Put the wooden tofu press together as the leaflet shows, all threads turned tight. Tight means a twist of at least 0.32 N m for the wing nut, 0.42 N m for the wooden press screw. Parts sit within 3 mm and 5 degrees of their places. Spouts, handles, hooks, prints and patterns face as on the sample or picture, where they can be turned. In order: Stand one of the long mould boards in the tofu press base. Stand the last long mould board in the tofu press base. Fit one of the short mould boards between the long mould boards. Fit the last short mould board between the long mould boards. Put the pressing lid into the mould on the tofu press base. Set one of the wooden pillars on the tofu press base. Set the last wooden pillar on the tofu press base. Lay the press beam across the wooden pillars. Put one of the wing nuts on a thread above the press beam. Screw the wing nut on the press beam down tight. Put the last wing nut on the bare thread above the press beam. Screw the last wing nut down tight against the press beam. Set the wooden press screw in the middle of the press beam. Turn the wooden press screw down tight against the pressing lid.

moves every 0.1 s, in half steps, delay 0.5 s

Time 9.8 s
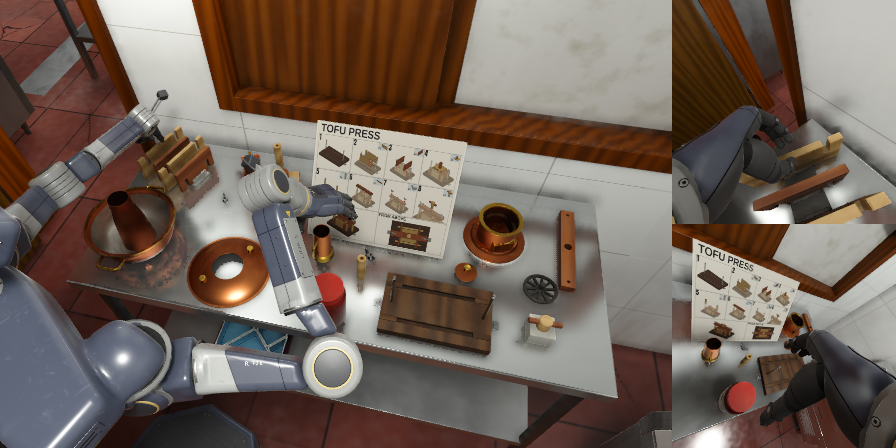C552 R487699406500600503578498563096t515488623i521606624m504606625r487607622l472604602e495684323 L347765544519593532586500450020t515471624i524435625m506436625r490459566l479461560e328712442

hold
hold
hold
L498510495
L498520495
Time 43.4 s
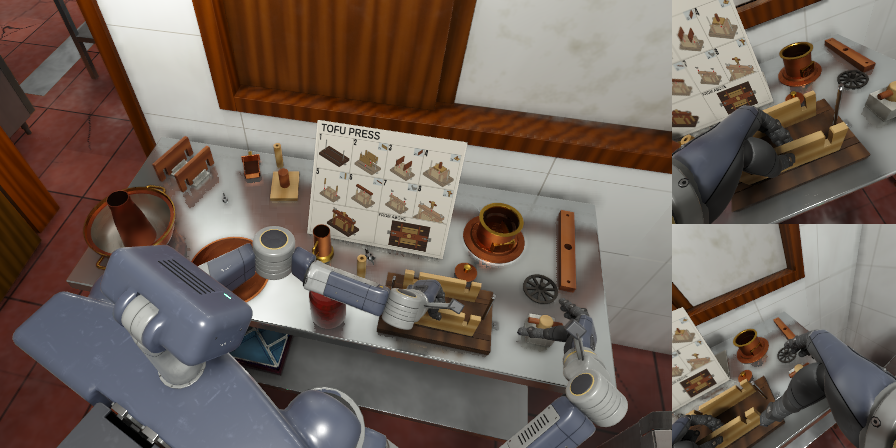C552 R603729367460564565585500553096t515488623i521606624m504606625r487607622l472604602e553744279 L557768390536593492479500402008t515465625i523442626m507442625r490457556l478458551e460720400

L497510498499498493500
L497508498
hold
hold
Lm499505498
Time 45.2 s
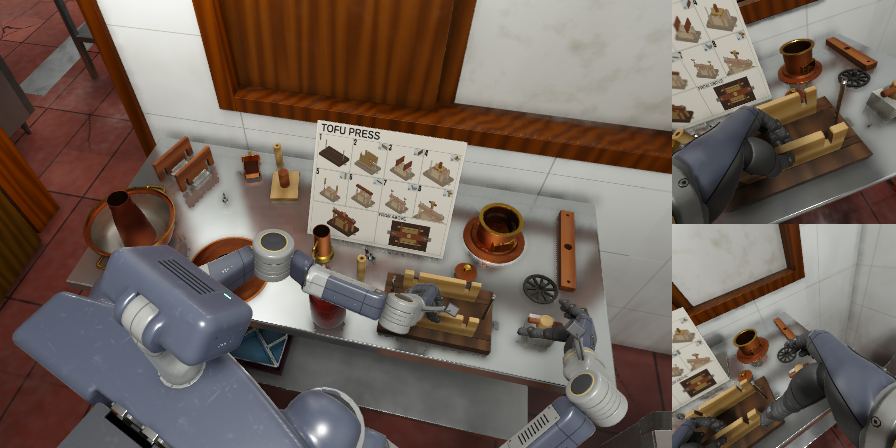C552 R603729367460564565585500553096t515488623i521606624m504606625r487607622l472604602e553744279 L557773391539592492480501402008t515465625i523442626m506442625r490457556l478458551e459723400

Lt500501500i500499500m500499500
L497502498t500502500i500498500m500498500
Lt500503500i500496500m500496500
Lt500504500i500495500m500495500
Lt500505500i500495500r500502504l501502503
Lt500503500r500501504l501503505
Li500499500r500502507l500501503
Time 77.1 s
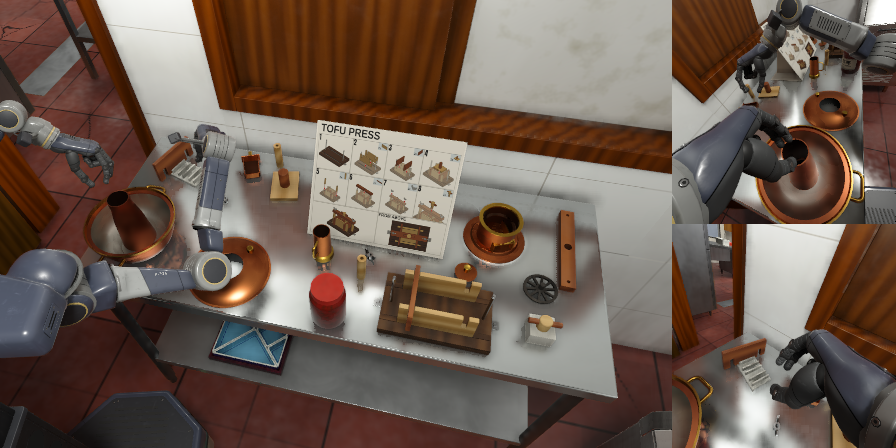C552 R394742504457589517490477597026t515526625i524566626m506568625r490540566l478539560e419740401 L339729463518592465410501457021t515471625i523435626m506435625r490460566l478461559e244710433

R456522533510478474500r500500501 L497498498
R456522533510478474500
R456520533510476474500
R456522533508476474500
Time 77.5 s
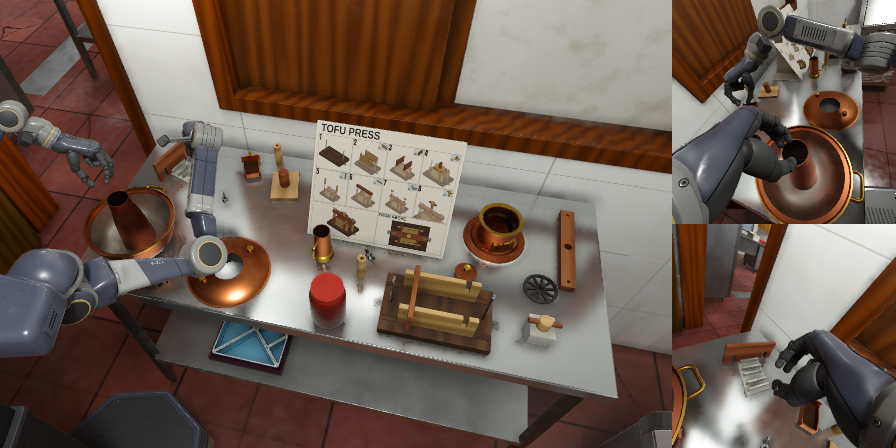C552 R384748513474595516465475590013t516533623i523561625m506562624r490540565l479539559e414736411 L339729463518592465410501457021t515471625i523435626m506435625r490460566l478461559e244710433

R456522533508476474500
R456522533510476474500
R454522532510478474500
R455524530510478474500
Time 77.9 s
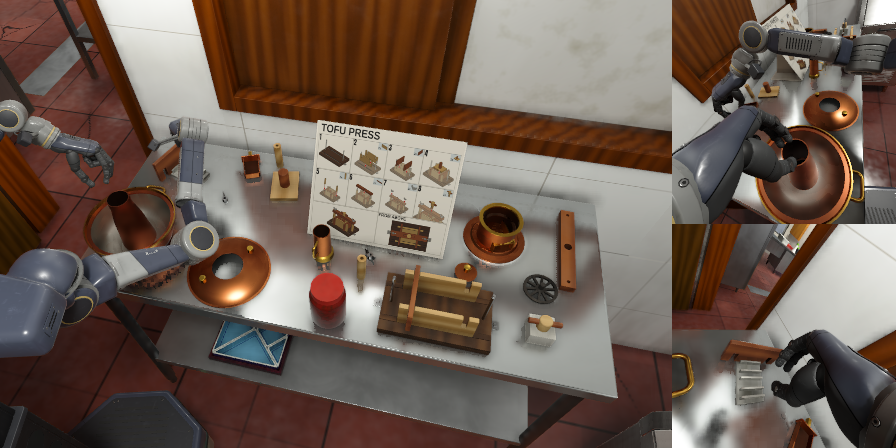C552 R376753521490597520445478580021t515529624i524565625m506565625r490540566l479539560e408734418 L339729464518592465410501457021t515471625i523435626m506435625r490460566l478461559e244710433

R457522531510476474500
R457524531508476474500
R458528529507478476500
R470528520507486483500
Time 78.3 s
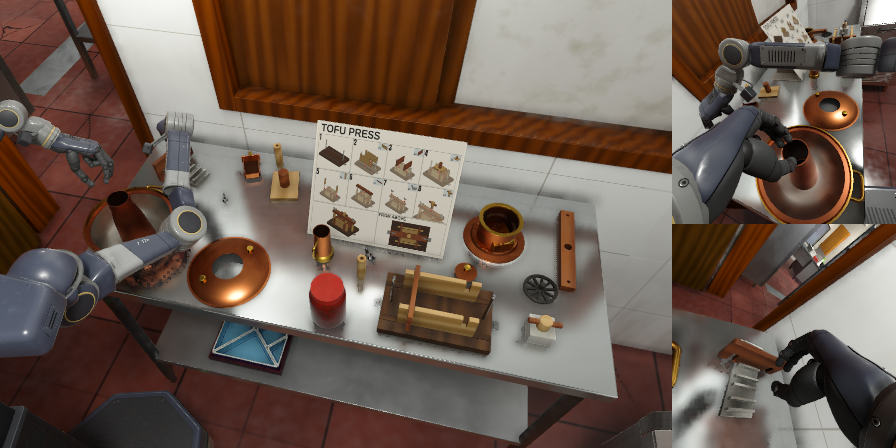C552 R367759529506596526428486568021t515529624i524565625m506565625r490540566l479539560e400730426 L339729464518592465410501457021t515471625i523435626m506435625r490460566l478461559e244710433

R484526507505492491500
R496516500
R499504497
hold
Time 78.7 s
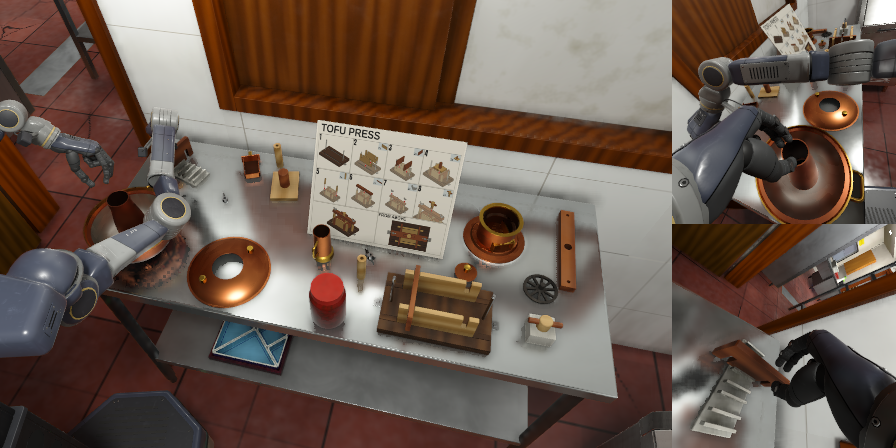C552 R359764536517593533416496555021t515529624i524565625m506565625r490540566l479539560e392728431 L339729464518592465410501457021t515471625i523435626m506435625r490460566l478461559e244710433

hold
hold
hold
hold
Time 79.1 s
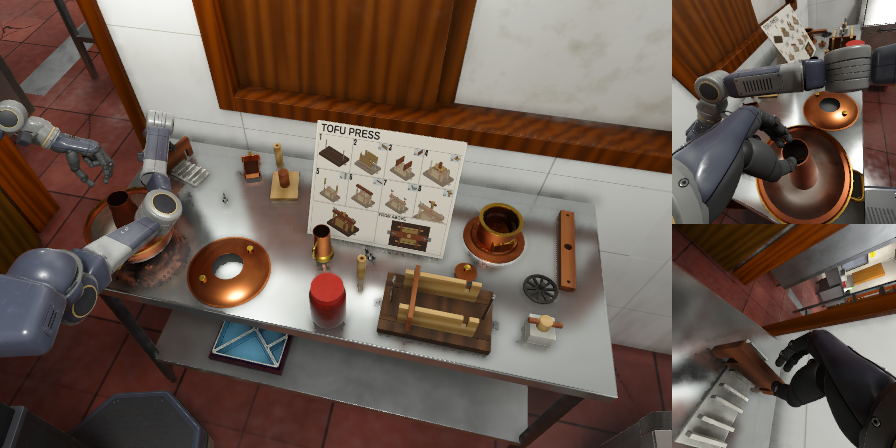C552 R357768538521591536413500550021t515529624i524565625m506565625r490540566l479539560e386728434 L339729464518592465410501457021t515471625i523435626m506435625r490460566l478461559e244710433

L499498497
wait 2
R498508495
R498518495
R498524496
R498526496
R498524496e495500502
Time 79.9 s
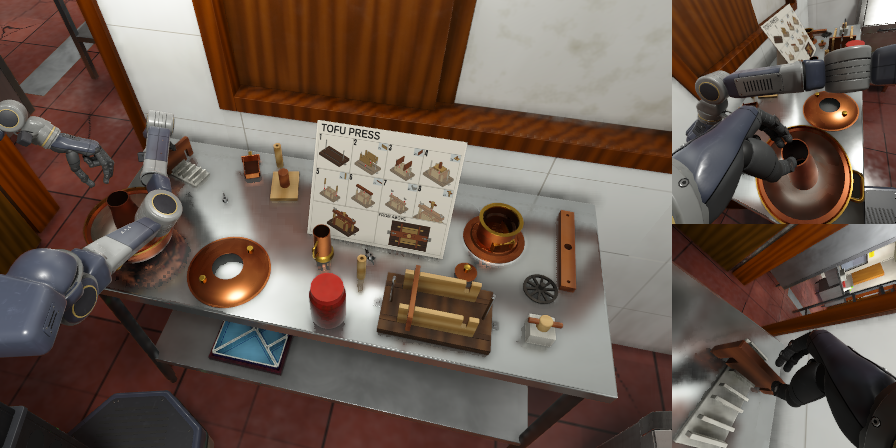C552 R357768538521591536413500550021t515529624i524565625m506565625r490540566l479539560e386728434 L339729464518592465410501457021t515471625i523435626m506435625r490460566l478461559e244710433

R498518496e495500502
R500508496
hold
hold
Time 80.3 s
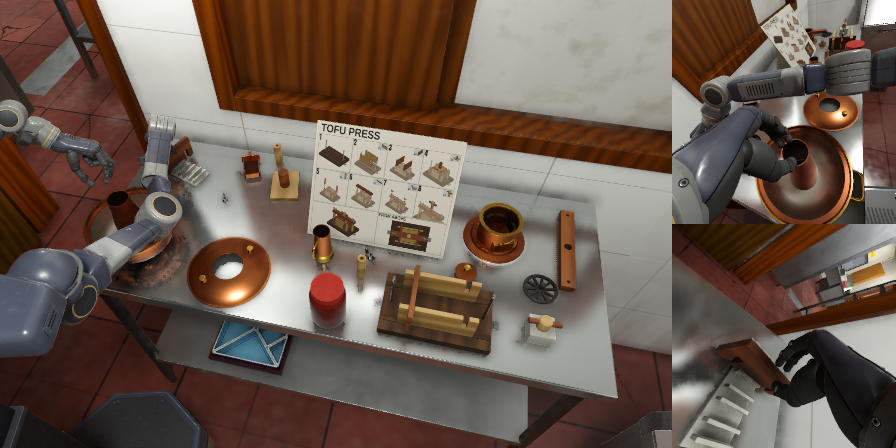C552 R356773538521591536413500550021t515529624i524565625m506565625r490540566l479539560e386730433 L339729464518592465410501457021t515471625i523435626m506435625r490460566l478461559e244710433

Rt500504500i500495500m500495500
Rt500505500
Rt500505500i500494500m500494500
Rt500504500i500494500m500494500
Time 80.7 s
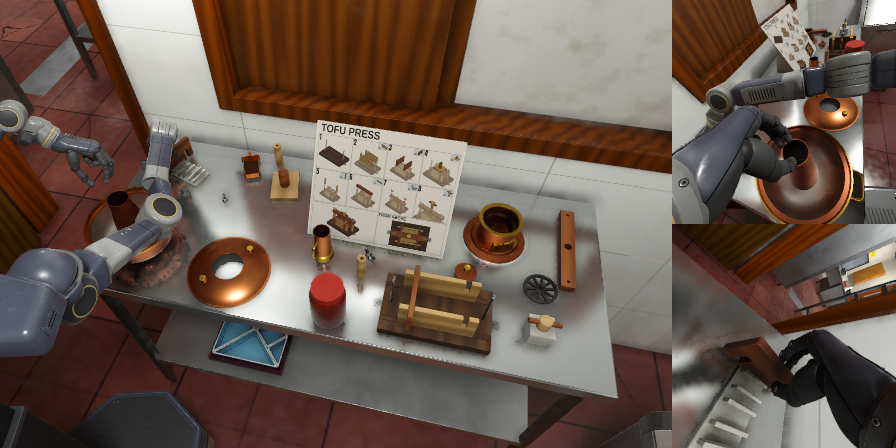C552 R357776538521591536413500550021t515529624i524565625m506565625r490540566l479539560e385731433 L339729464518592465410501457021t515471625i523435626m506435625r490460566l478461559e244710433

Rt500504500i500494500m500494500
Rt500502499i500498499m500499499
Rt501507497i499498498m500499498r500500499l500500499
Rt501512496i499496498m500497497r500500497l500500497
Rt501512496m500495497
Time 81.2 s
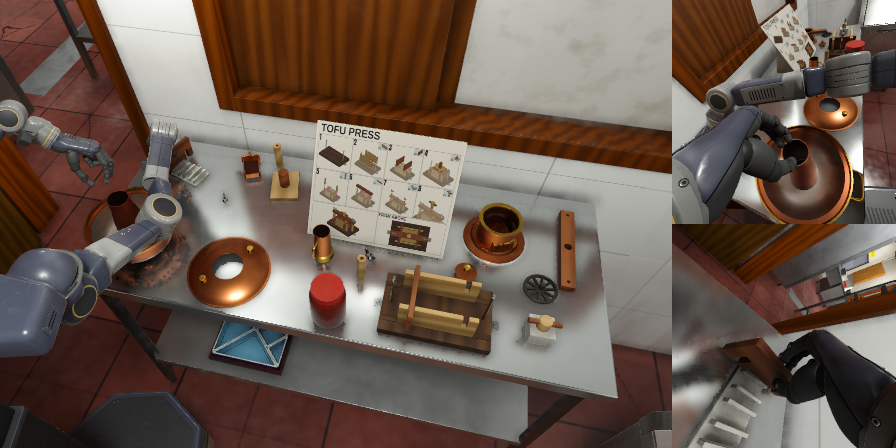C552 R357777538521591536413500550011t515533624i524559626m506559626r490540566l479539560e385731433 L339729464518592465410501457021t515471625i523435626m506435625r490460566l478461559e244710433

Ri499494498r500500497l501500497
Rt501510497r500500497
Rr500500497l501500498
Rm499495498r500500497l500500498
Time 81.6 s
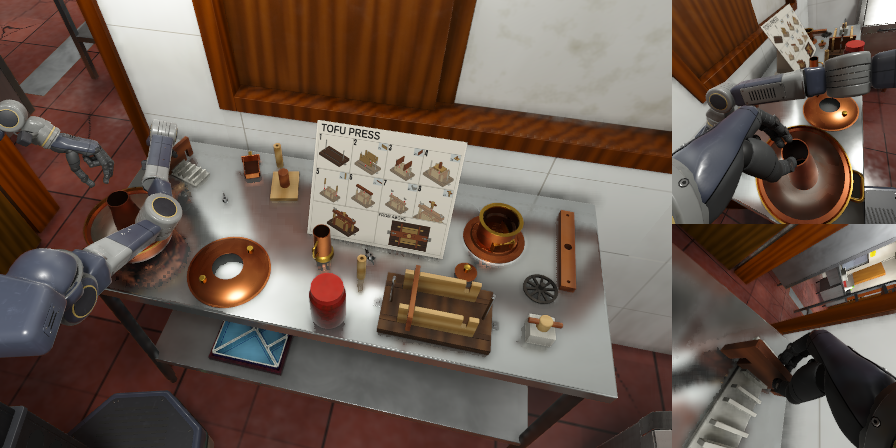C552 R357777538521591536413500550009t515534624i524558625m506558625r490540565l479539559e385731433 L339729464518592465410501457021t515471625i523435626m506435625r490460566l478461559e244710433

R498496496
R498484496r500501497l500500498
R498470496
R500458496
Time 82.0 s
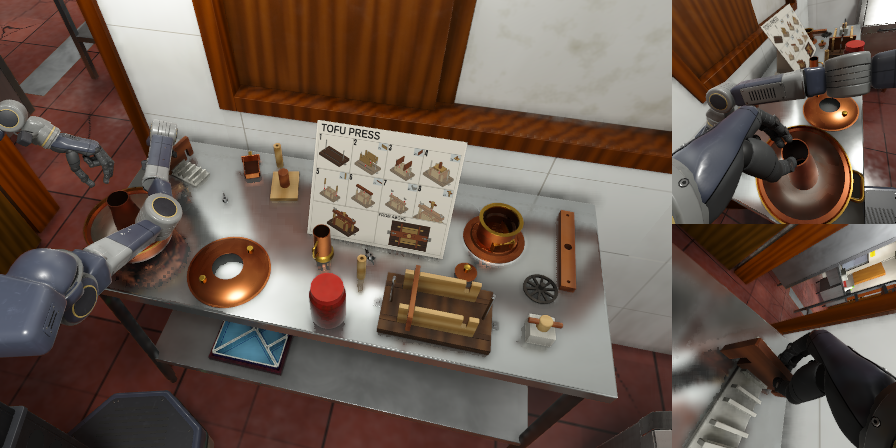C552 R357777538521591536413500550008t515535624i524558625m507558625r490540561l479539556e385731433 L339729464518592465410501457021t515471625i523435626m506435625r490460566l478461559e244710433

R500446491500496500500r499501499l500501499
R502430480500486500500
R502418469500476500500
R501410462500470500500r500501499l500501499
R502408460500468500500e517458503
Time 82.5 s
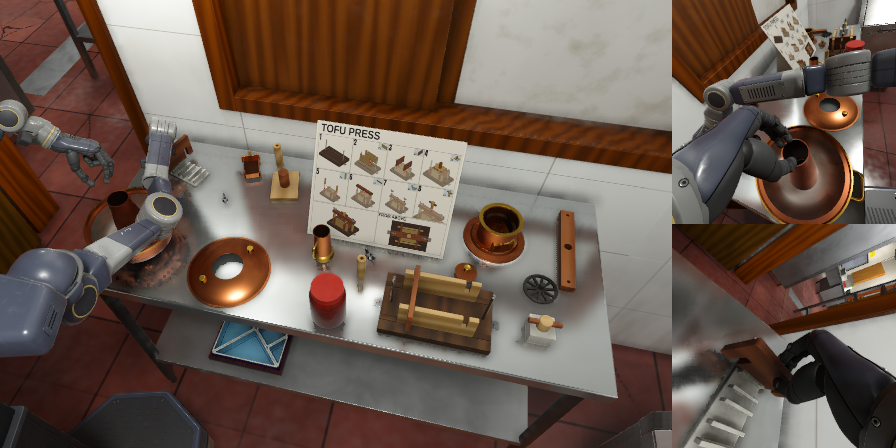C552 R356774538521591536413499550008t515535624i524557625m506558625r490540558l479540553e386730433 L339729464518592465410501457021t515471625i523435626m506435625r490460566l478461559e244710433

R503408458500466500500e514452503
R503408458500466500500
R502408460500466500500
R502408460498466499500
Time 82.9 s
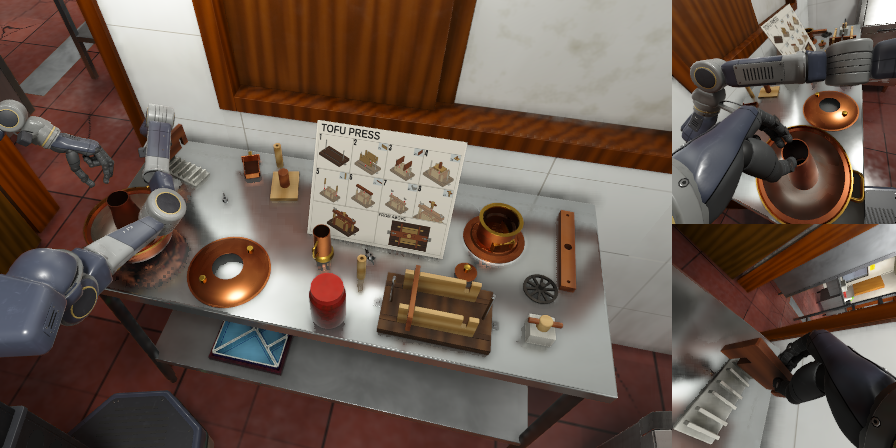C552 R357760535517591538409499541008t515535624i524557625m506558625r490541557l478541552e390725433 L339729464518592465410501457021t515471625i523435626m506435625r490460566l478461559e244710433

R500406459498466499500
R500408459500468500500
R501416462500470500500
R501428466498474499500
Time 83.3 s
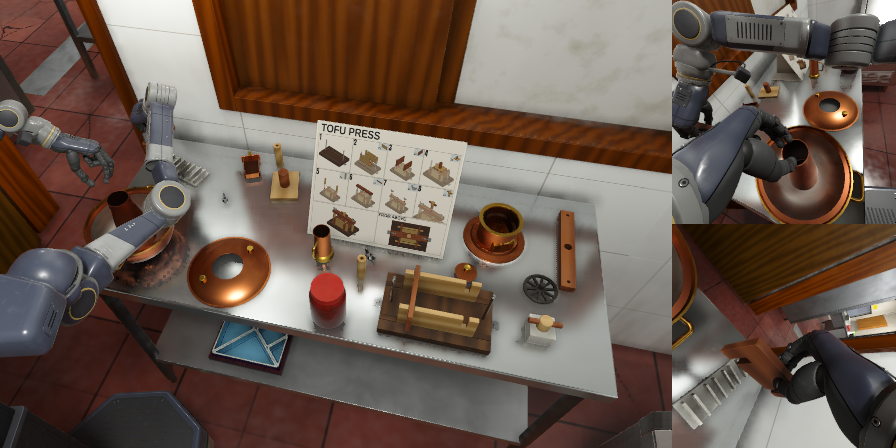C552 R357740527507590542402499517008t515535624i524557625m506558625r490542556l478541551e394717433 L339729464518592465410501457021t515471625i523435626m506435625r490460566l478461559e244710433

R499446474498480499500
R498464483500486500500
R499482490
hold
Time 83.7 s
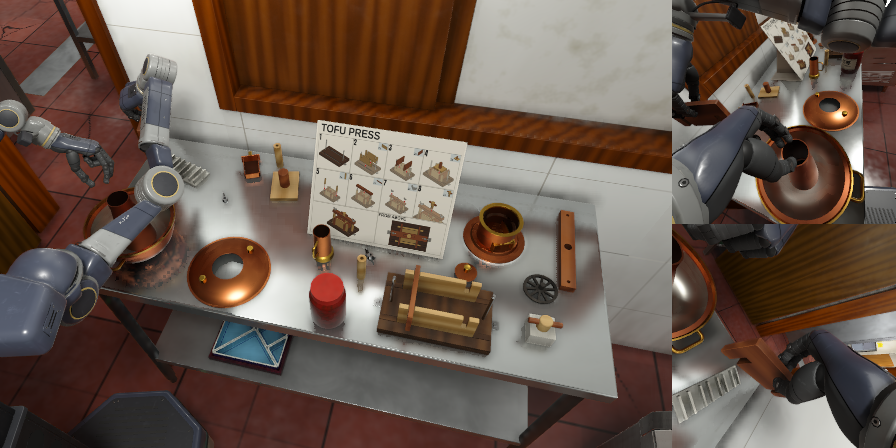C552 R358718518495590542401500489008t515535624i524557625m506558625r490542556l478541551e392701434 L339729464518592465410501457021t515471625i523435626m506435625r490460566l478461559e244710433

R498498495
hold
hold
hold
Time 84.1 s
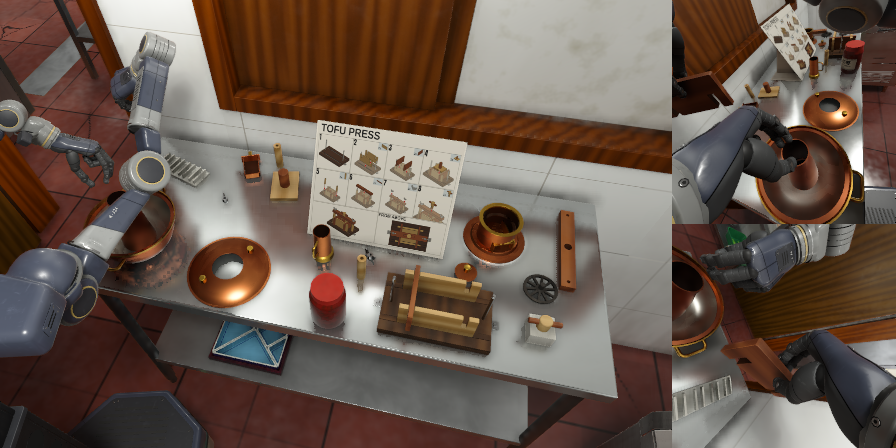C552 R358708513490591541403500476008t515535624i524557625m506558625r490542556l478541551e388694435 L339729464518592465410501457021t515471625i523435626m506435625r490460566l478461559e244710433

R497500494
hold
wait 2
B500498499
B500494496
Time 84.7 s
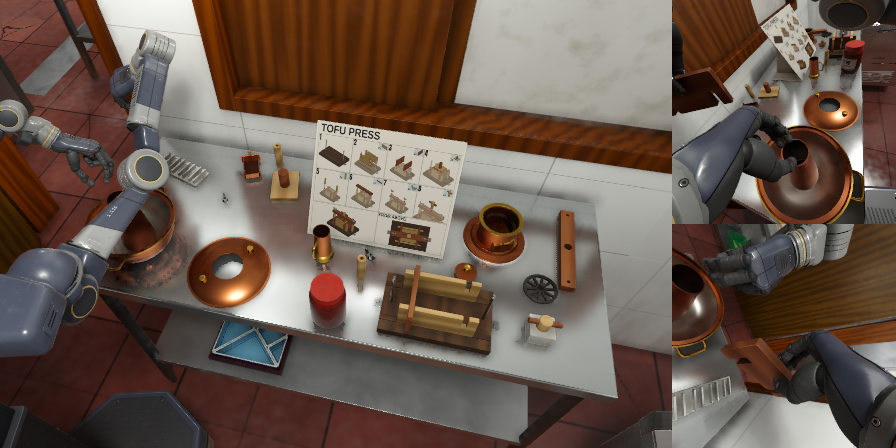C552 R358707513490591541403500476008t515535624i524557625m506558625r490542556l478541551e388693435 L339729464518592465410501457021t515471625i523435626m506435625r490460566l478461559e244710433

B500488492
B500480488
B500473484
L508500498 B500467480
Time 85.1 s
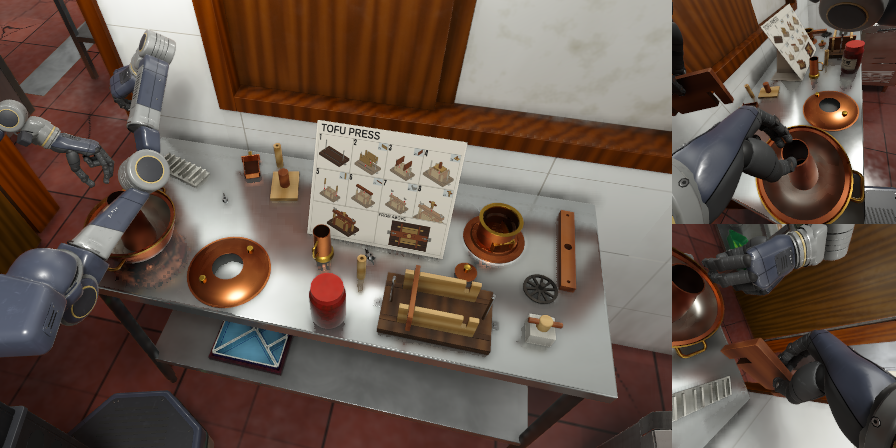C552 R358707513490591541403500476008t515535624i524557625m506558625r490542556l478541551e388694435 L339729464518592465410501457021t515471625i523435626m506435625r490460566l478461559e244710433

B499462476
B499457473
B499452470
B499448467
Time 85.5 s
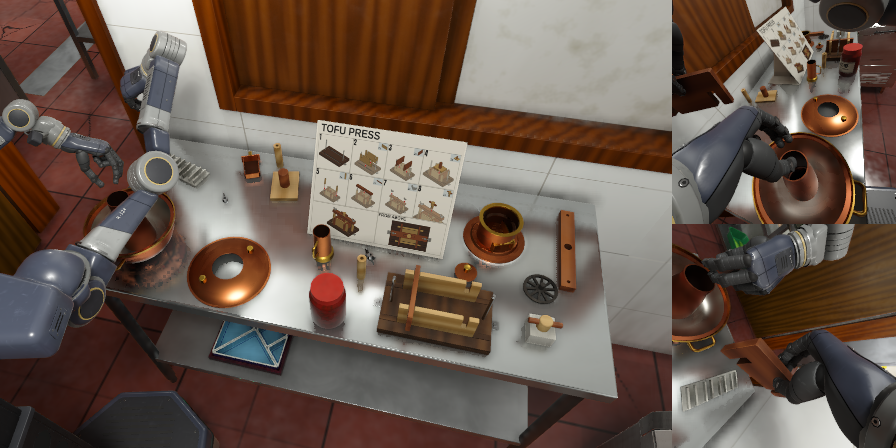C552 R371707512492591541402500479008t515535624i524557625m506558625r490542556l478541551e399694432 L351729463517592465408502460021t515471625i523435626m506435625r490460566l478461559e255710436

B498444465
B498441463
B498438461
B498436460
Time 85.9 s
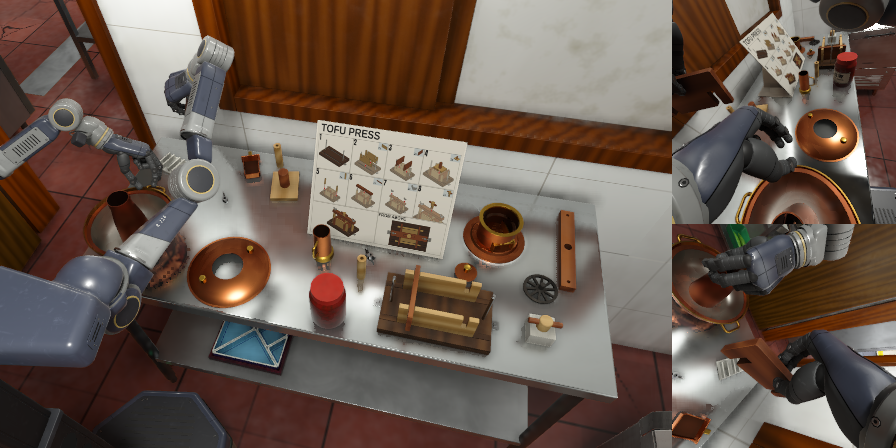C552 R399707508494591542401500486008t515535624i524557625m506558625r490542556l478541551e418694427 L375729461515592464406502466021t515471625i523435626m506435625r490460566l478461559e274710439

B498435460
B498434459
R496500495 B497435459
B497436460
